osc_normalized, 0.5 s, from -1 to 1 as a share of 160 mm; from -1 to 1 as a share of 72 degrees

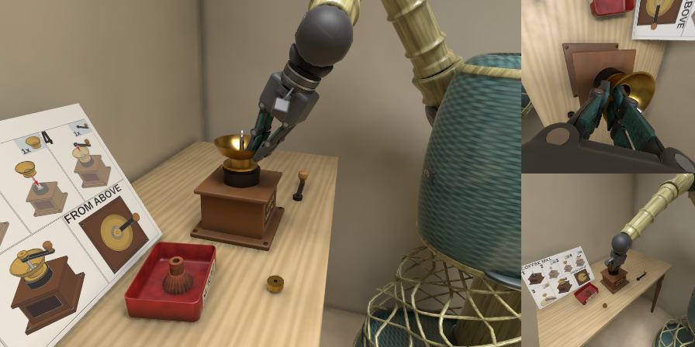R 609 184 191, 41 -24 -88, 79 -39 48, 9. Camera 558 778 388, 8 -92 -39, -99 -10 3

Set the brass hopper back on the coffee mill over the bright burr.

[0.005, -0.026, 0.003, 0.000, 0.000, 0.000, 1.00]
